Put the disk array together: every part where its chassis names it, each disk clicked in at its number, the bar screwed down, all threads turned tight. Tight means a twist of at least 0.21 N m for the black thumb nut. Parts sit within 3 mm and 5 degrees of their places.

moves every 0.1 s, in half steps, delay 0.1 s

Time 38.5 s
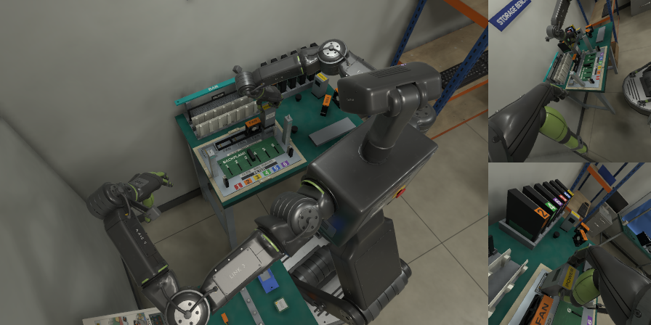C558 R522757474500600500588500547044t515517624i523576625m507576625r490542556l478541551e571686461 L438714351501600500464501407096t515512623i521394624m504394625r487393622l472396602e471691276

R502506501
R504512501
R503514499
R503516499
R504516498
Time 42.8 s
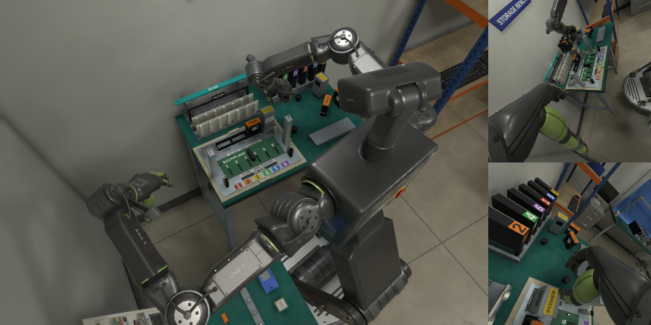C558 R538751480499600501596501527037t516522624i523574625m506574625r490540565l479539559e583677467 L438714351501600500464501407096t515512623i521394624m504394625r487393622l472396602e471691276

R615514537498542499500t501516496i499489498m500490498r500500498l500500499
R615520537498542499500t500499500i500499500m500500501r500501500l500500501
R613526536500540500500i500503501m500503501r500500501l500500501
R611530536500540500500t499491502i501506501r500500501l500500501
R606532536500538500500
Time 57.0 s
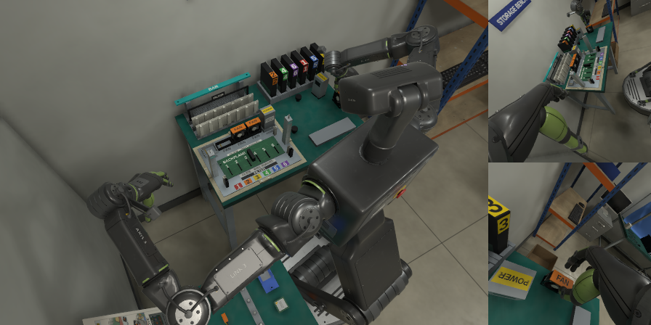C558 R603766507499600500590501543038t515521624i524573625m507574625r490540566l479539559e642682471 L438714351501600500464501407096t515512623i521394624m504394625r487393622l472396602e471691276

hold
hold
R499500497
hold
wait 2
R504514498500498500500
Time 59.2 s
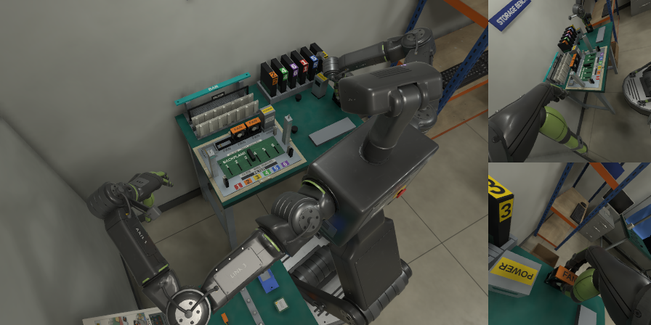C558 R602769506500600500589500546019t515528624i524562626m506563625r490540562l479540556e641684471 L438714351501600500464500407096t515512623i521394624m504394625r487393622l472396602e471691276

R443418471500478500500l501501498
R418422461500468500500r500500497l501501498
R399434456499464502500l500500498
R392448453499460502500r500501497l500500498
R389456449499460502500
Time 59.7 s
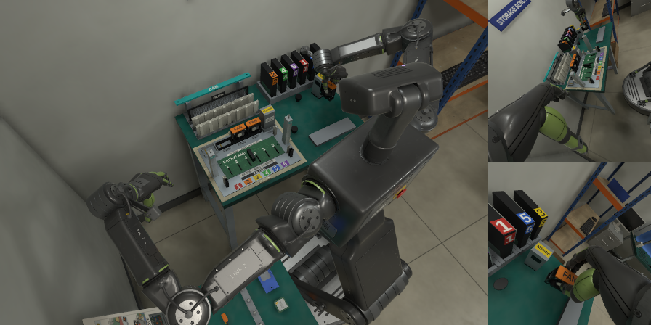C558 R579751496499600500572501569019t515528624i523562626m506563625r491540558l479541553e632676473 L438714351501600500464501407096t515512623i521394624m504394625r487393622l472396602e471691276

R388462448499458502500l500501498
R388468448499458502500
R388474448499458502500m500488495r499501499
R386478447499458502500
R386482447498456503500e413484489
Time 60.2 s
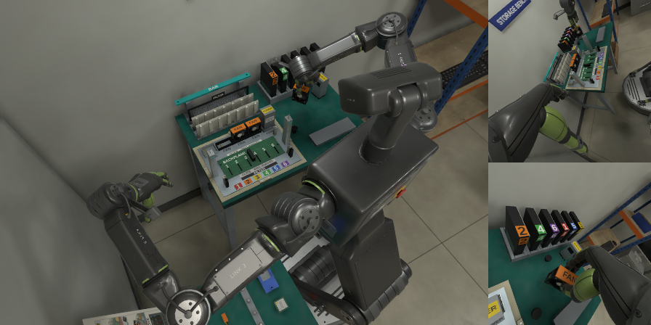C558 R551744484499600499544501590019t515528624i523562626m506563625r490541557l478541551e614672474 L438714351501600500464501407096t515512623i521394624m504394625r487393622l472396602e471691276

R385484449498456503500r500502499
R385488449499456502500
R384494446499456502500
R383496448499456502500
R385498449498456503500
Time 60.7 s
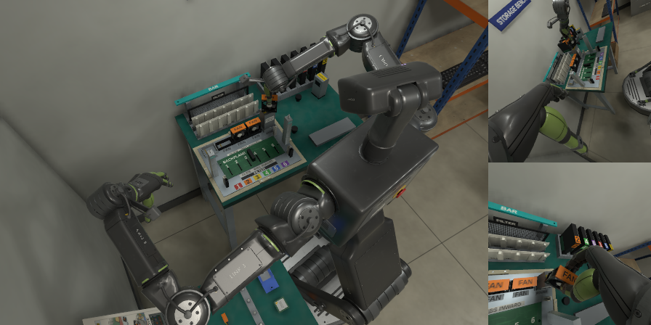C558 R516741468500600497501503600019t515528624i523562626m507563625r490543556l478542551e586670468 L438714351501600500464501407096t515512623i521394624m504394625r487393622l472396602e471691276

R386504447496458502500
R388510448499458502500
R387520450499458502500
R393530454499460502500
R415542462499468502500
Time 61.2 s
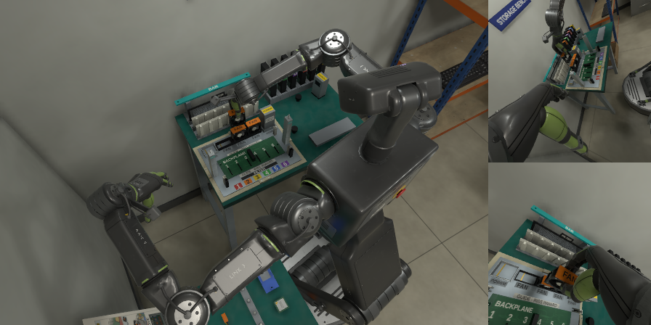C558 R485745454502600495463505593019t515528624i523562626m507563625r490543556l478542551e566677456 L438714351501600500464501407096t515512623i521394624m504394625r487393622l472396602e471691276

R441552472499476504500e461564471
R470562487499488504500e483580486 Le499498502
R494566498499496502500e497582493
R504560505e500572493
R505550503e503558492
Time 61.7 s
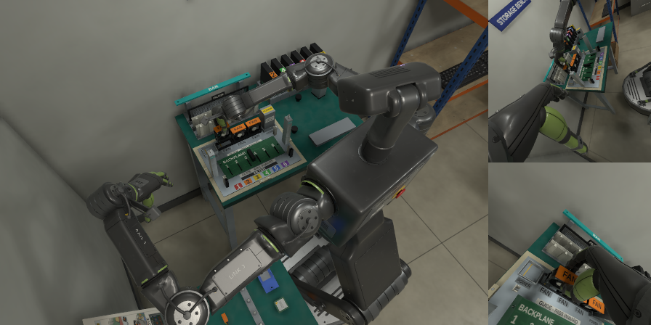C558 R476760450502600495452506587019t515528624i523562626m507563625r490543556l478542551e561691452 L438714351501600500464501407096t515512623i521394624m504394625r487393622l472396602e471691276

R504528501e502534494
hold
hold
hold
hold
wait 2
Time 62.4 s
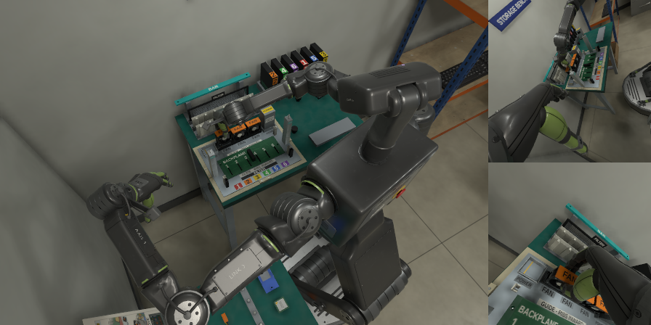C558 R477766451501600495452505588019t515528624i523562626m507563625r490543556l478542551e561699451 L438714351501600500464501407096t515512623i521394624m504394625r487393622l472396602e471691276

R504496501
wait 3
R503498499504504505500
R501500498507506507500e501514496
R502506497507504504500
R503514499e498524492
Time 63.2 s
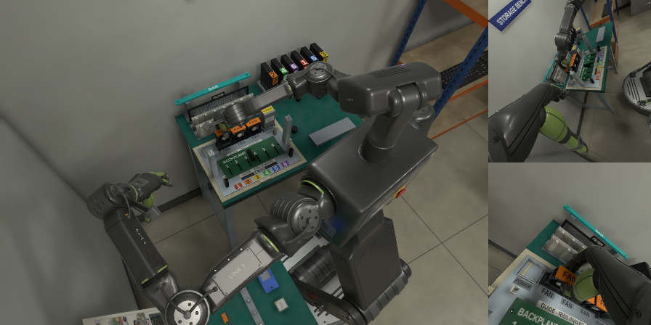C558 R476766451498600498454501589019t515528624i523562626m507563625r490543556l478542551e562701451 L438714351501600500464501407096t515512623i521394624m504394625r487393622l472396602e471691276

R503518499e501528491
R503518499e501526491
R503516499e501524491
R504516501e498522492
R504510501
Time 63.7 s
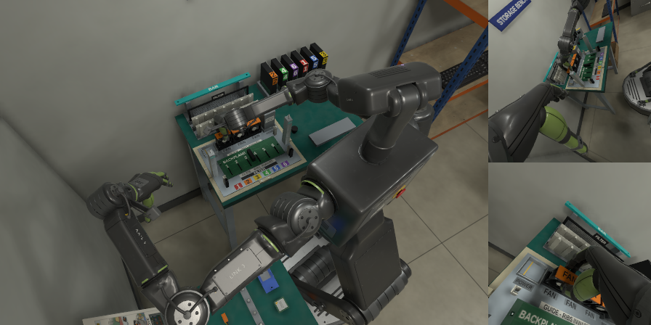C558 R477771451498600499454500589019t515528624i523562626m507563625r490543556l478542551e562708449 L438714351501600500464501407096t515512623i521394624m504394625r487393622l472396602e471691276

hold
R503500499
hold
Rt504532487i498482493m499485493
R503506499t505538483i497478491m499482492
R503514499t506539482m499482491
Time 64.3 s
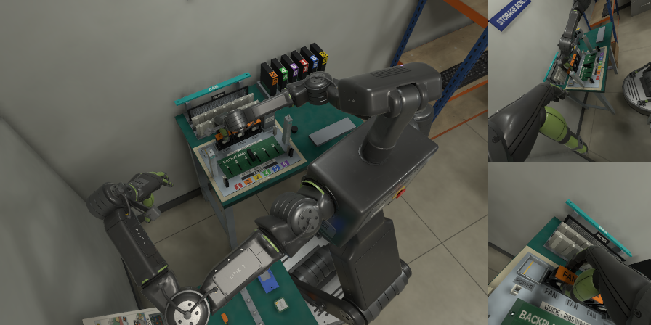C558 R476772451498600499454500589018t515528624i524562625m507562625r490543556l478542551e562708449 L438714351501600500464501407096t515512623i521394624m504394625r487393622l472396602e471691276

R503520499
R504526501
R504530501t505540481
R504536501
R504538501
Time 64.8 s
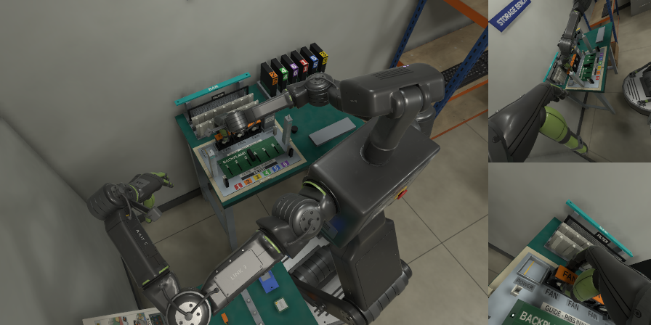C558 R476773451497600499454499589018t515528624i523561625m507562624r490543556l478542551e562709449 L438714350500600501464501407096t515512623i521394624m504394625r487393622l472396602e471691276

R504538501
hold
R504536501
R504522501
R504508501
R503498499
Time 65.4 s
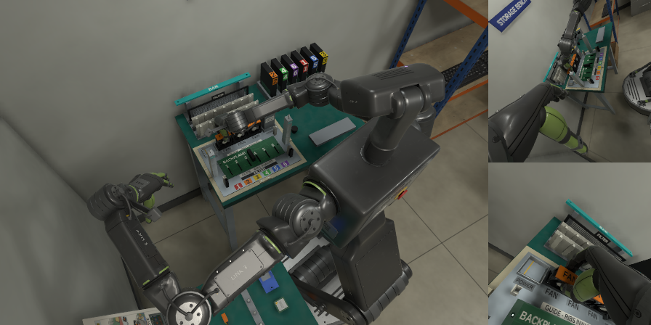C558 R476772451498600499455500589018t515528624i523561625m507562624r490543556l478542551e562708449 L438714350501600500464501407096t515512623i521394624m504394625r487393622l472396602e471691276

R503492499
R504490501
hold
R503492499
hold
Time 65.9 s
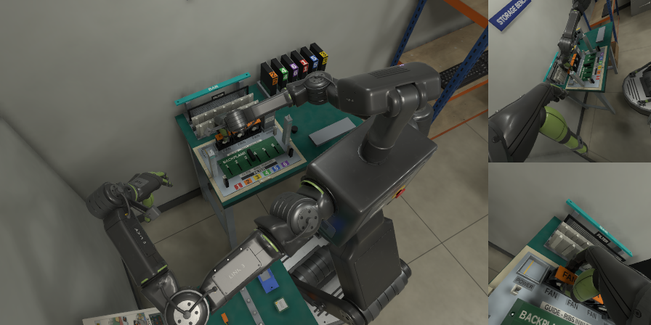C558 R476772451498600499454500589018t515528624i523561625m508562624r490543556l478542551e562708449 L438714351501600500464501407096t515512623i521394624m504394625r487393622l472396602e471691276

Rt503532488i498484494m498487494
Rt501511497i499494498m499495498
Rt500499500i500501500m500501500
Rt500497500i500503500m501503500
Rt500496500i500505500m501505500
Rt500492500i500511500m500510500r500498504l500500503
Rt500494500i500509500m499508501r500499503l500499503
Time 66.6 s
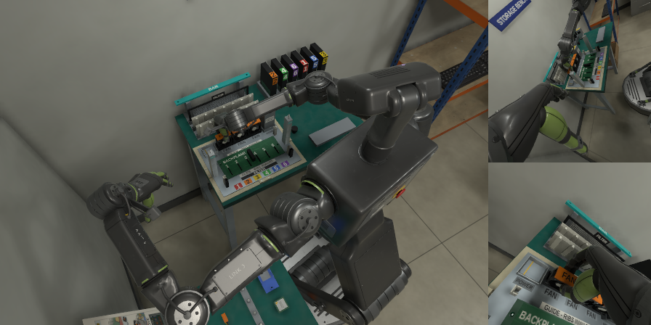C558 R476771451498600499454500589028t515523624i523566626m508567625r490543556l478542551e562707449 L438714351501600500464501407096t515512623i521394624m504394625r487393622l472396602e471691276

Rt500497500i500505500r500498506l501498506
Rt500501500r500499504l500499503
Rr500500504l500500503
R504494498r500500502l500500502
R503478499r500500502
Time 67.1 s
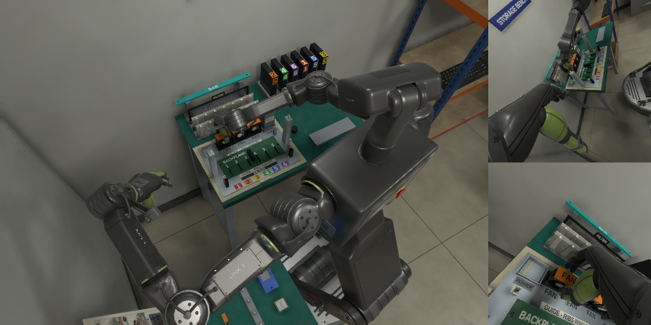C558 R476771451498600499454500589038t515520624i523573626m507573626r490541563l478540557e562707449 L438714351501600500464501407096t515512623i521394624m504394625r487393622l472396602e471691276

R503456502t500505500i500495500m500494500r500499503l501499502
R505442511r500499502
R509442523t500505500i500495500
R512456549t501509498i500495499m499496498r500500499
R517478572501498498500t500501500i500499500m500499500r499500500
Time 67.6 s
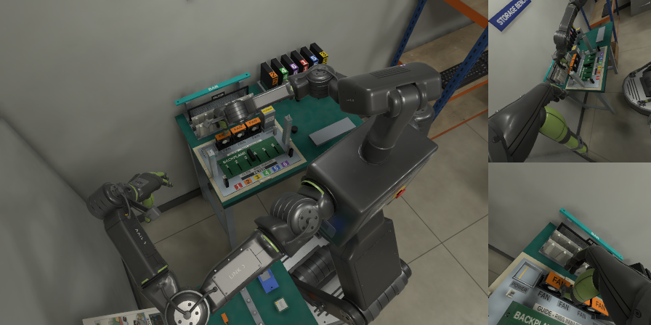C558 R477760454498600499454500589027t515525624i523568626m507567625r490540566l479539559e565700454 L438714351501600500464501407096t515512623i521394624m504394625r487393622l472396602e471691276

R519502586t500499500m500501500r500500501
R518516587503500499500r500500501
R517520572503500499500
R514516548
R509508523501500498500
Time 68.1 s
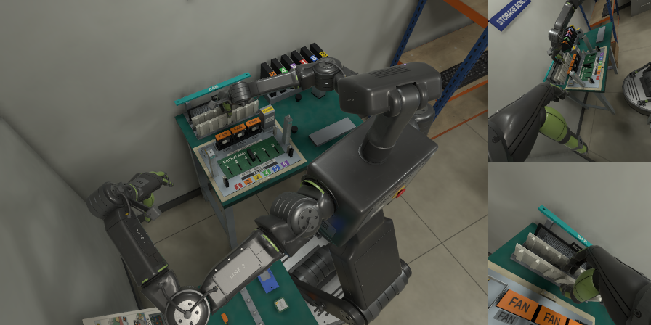C558 R481762475499600500454500589026t515526624i523567626m506568625r490540566l479539560e570701458 L438714351501600500464501407096t515512623i521394624m504394625r487393622l472396602e471691276

hold
R501498498
hold
R503502499
R503516499
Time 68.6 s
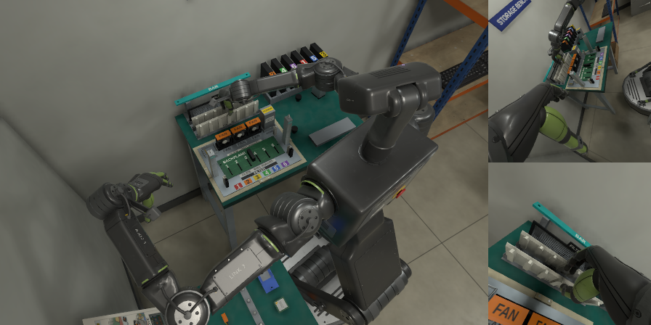C558 R481763477500600501454500589026t515526624i523567626m506568625r490540566l479539560e569701458 L438714351501600500464501407096t515512623i521394624m504394625r487393622l472396602e471691276

R503534499502498501500t500504500i500495500m500495500
R503542499e498530489
R503538499t500504500i500494500m500495500
R503522499t500504500i500494500m500495500
Ri500494500m500495500
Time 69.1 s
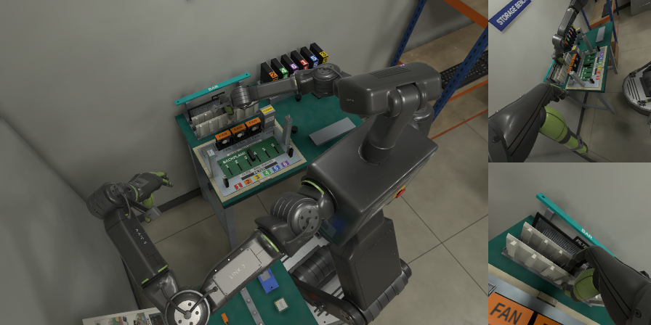C558 R481772477500600501453499588016t515530624i523561626m506562625r490540566l479539560e569707456 L438714351501600500464501407096t515512623i521394624m504394625r487393622l472396602e471691276

Rt500503500i500494499m500495500
Rt500504500i500497499m500495500
Ri500499499m499500500
Rt500505499i499496499m500498499r500500499
Rt501511496i499492498m500495497r500500497l500500498
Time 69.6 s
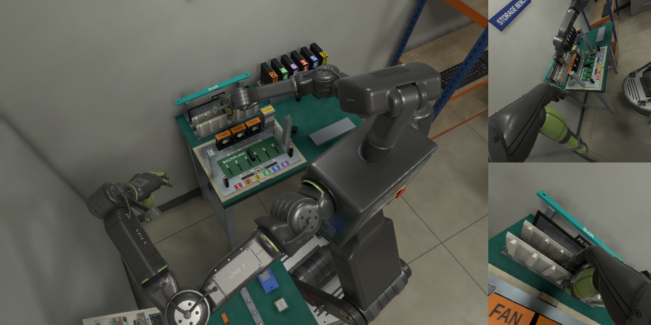C558 R481772477500600501453499588009t515534625i524558626m506558626r490540566l479539560e569707456 L438714351501600500464501407096t515512623i521394624m504394625r487393622l472396602e471691276

Rt502516494i498489496m500491495
R503494499i498490496m499492496r500500497l501500497
R503478499i498489496m499491496r500500497
R503458499t501516495r500500497l501501497
R504446501i498490497m499492497r500500497
R504442501
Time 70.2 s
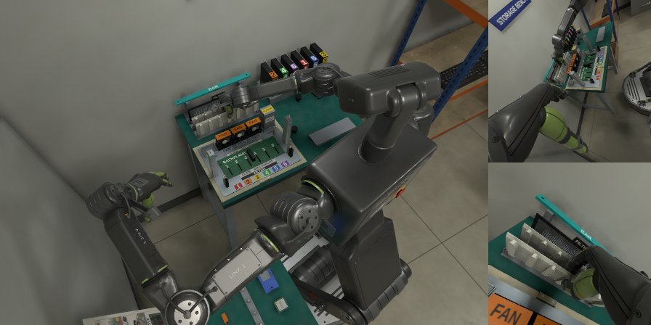C558 R481767477500600501453499588007t515534624i524556625m506556625r490540561l479540555e570703458 L438714351501600500464501407096t515512623i521394624m504394625r487393622l472396602e471691276

R503442499t502517494r500501497l500500498
R503442499
R504436498500504500500
R507430493500512500500r500501498l500501498
R511432483498528499500
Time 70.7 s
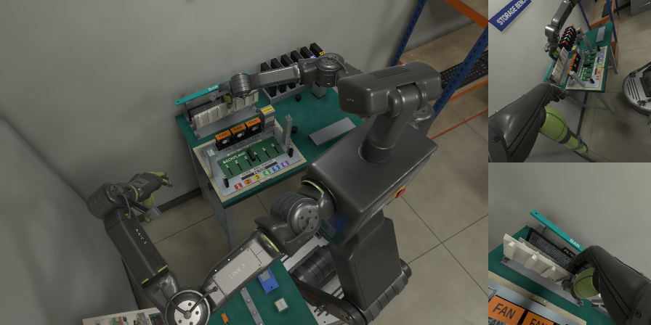C558 R482753477500600501454499589007t515534624i524556626m506557625r490541558l479540553e570697460 L438714351501600500464501407096t515512623i521394624m504394625r487393622l472396602e471691276

R515438474498540499500
R519448469501550498500r499501499l500501499
R521458466501554498500
R521470466499556497500
R521476466498556499500e460484463
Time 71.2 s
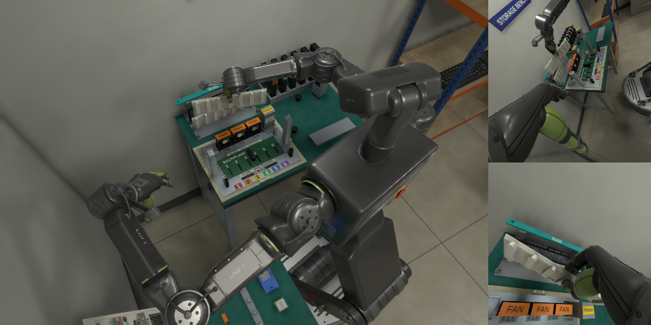C558 R486738469500600501495499600007t515534624i524556626m506557625r490542556l478542551e563688454 L438714351501600500464501407096t515512623i521394624m504394625r487393622l472396602e471691276

R521482466498556499500e461486461
R522484467499556497500e462486460
R522488467499556497500e463486458 Le499500502
R521488466499556497500e468484459 Le497498501
R521494466498554499500e469486460
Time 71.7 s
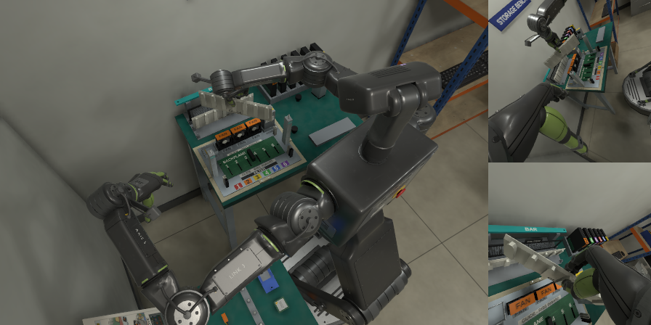C558 R490734460501600499545500589007t515534624i524556626m506557625r490542556l478542551e554684445 L438714351501600500464501407096t515512623i521394624m504394625r487393622l472396602e471691276

R522494467498554499500e469474460
R522494467498556499500e473464458
R522496467500556500500e475468459
R522498467500556500500e478476461
R522498467498556499500e481482463
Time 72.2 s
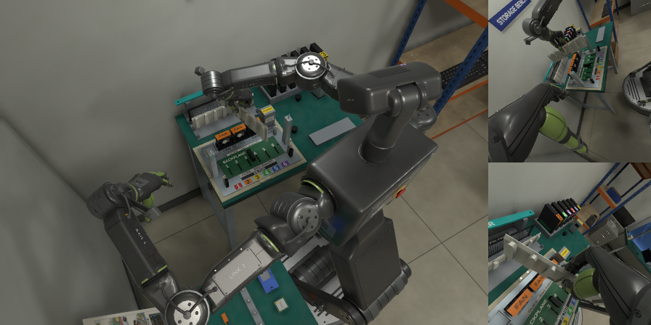C558 R495734452500600498583501555007t515534624i524556626m506557625r490542556l478542551e549677436 L438714351501600500464501407096t515512623i521394624m504394625r487393622l472396602e471691276

R524500465498554499500e486490474
R524504465498554499500e492496483
R524506468498556499500e497502493
R522506467497556501500
R524508465497556501500e512514525
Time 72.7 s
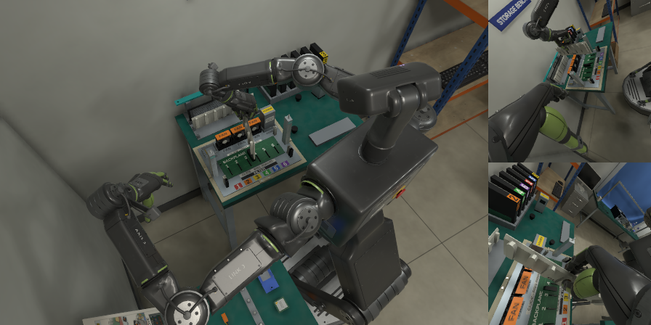C558 R500735443499600498600501507007t515534624i524556626m506557625r490542556l478542551e548675434 L438714351501600500464501407096t515512623i521394624m504394625r487393622l472396602e471691276

R524508465500556500500e521522536
R525510466500554500500e524526543
R524514468500554500500e532532546
R522516467499556502500t504516495i498490496r500501500e531538547
R521518466499556502500e535534545
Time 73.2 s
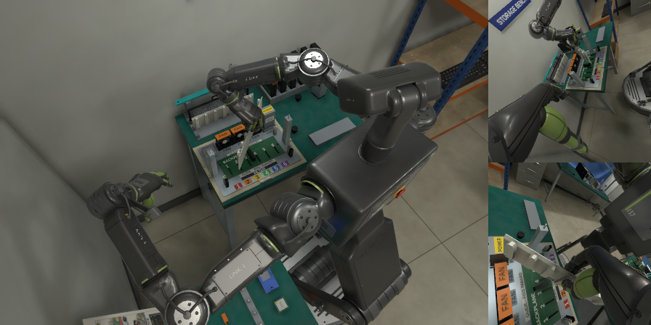C558 R504739435497600498592502462007t515534624i524556626m506557625r490542556l478542551e554679444 L438714351501600500464501407096t515512623i521394624m504394625r487393622l472396602e471691276

R522522467500556500500
R522526467500556500500
R521538469499554502500
R517542471499548502500
R515546478500534500500
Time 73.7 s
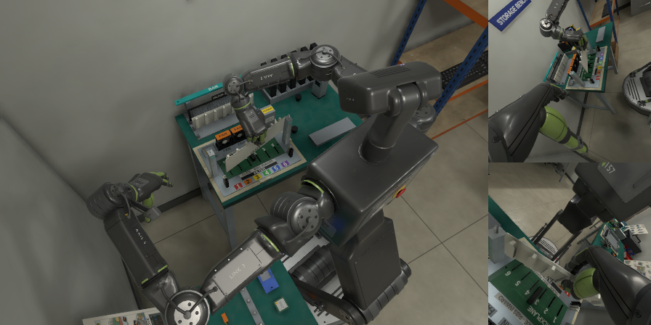C558 R509748425495600499558502419007t515534624i524556626m506556625r490543556l478542551e566688457 L438714351501600500464501407096t515512623i521394624m504394625r487393622l472396602e471690275

R511542488500520500500
R506526494
hold
Rt502517494i497490496
hold
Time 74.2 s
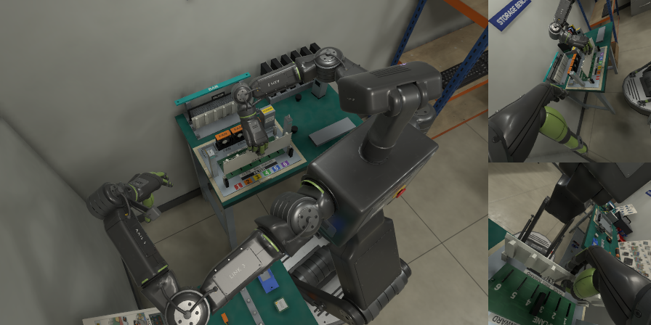C558 R511755423495600500547502412007t516534624i524556626m506556625r490543556l478542551e568691459 L438714351501600500464501407096t515512623i521394624m504394625r487393622l472396602e471690275

hold
R503502499500504500500
R503506499500506500500
R503508499
R503506499
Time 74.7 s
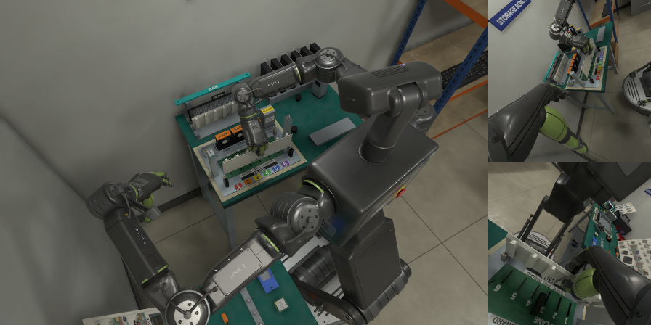C558 R511756423495600500545502411007t515534624i523556626m506556625r490543556l478542551e569692459 L438714351501600500464501407096t515512623i521394624m504394625r487393622l472396602e471690275

R503508499
R503510499
R507510500
R509508501
R506510502501500498500
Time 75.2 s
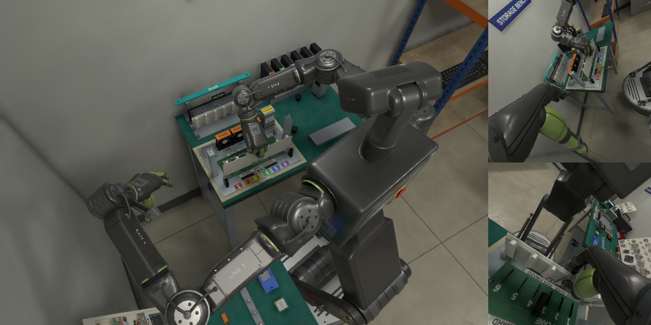C558 R511760423495600500545502411007t515534624i523556626m506556625r490543556l478542551e569693459 L438714351501600500464501407096t515512623i521394624m504394625r487393622l472396602e471690275

R501512498502500497500
hold
hold
hold
hold
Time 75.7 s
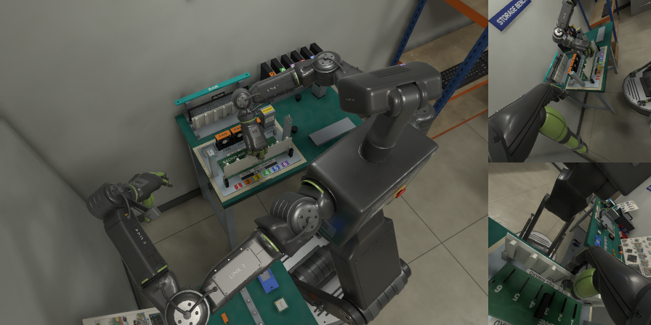C558 R511762423497600501545502411007t515534624i523556626m506556625r490543556l478542551e568694458 L438714351501600500464501407096t515512623i521394624m504394625r487393622l472396602e471690275

R500508500502500497500
R498522499502500494500
R499532497
R501534498
R504530501
